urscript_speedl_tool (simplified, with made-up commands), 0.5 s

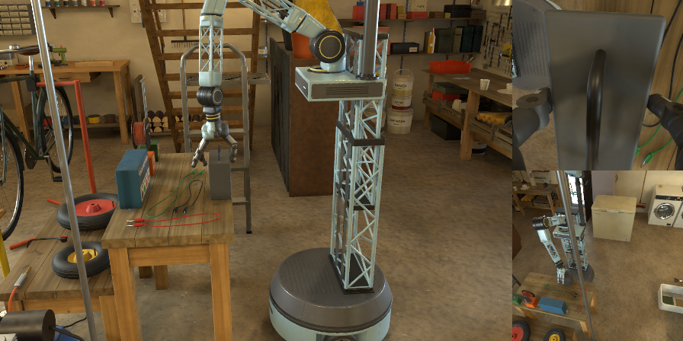R -167 681 1910, 10 100 1, -99 10 -6, 97, tips 0 -56 176, 30 110 169, 0 65 178, -30 110 169. Base. Camera 833, -1 36 93, 100 2 0

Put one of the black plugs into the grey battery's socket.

speedl(in_tool([0.075, 0.004, -0.105, -0.24, -0.06, 0.06]), a=5)
rq_move(105)
set_thumb([0.000, 0.004, 0.000])
set_index([0.000, 0.020, -0.017])
set_middle([0.000, -0.036, -0.001])
set_ring([0.000, 0.020, -0.017])
set_base([0.000, 0.000, 0.000])
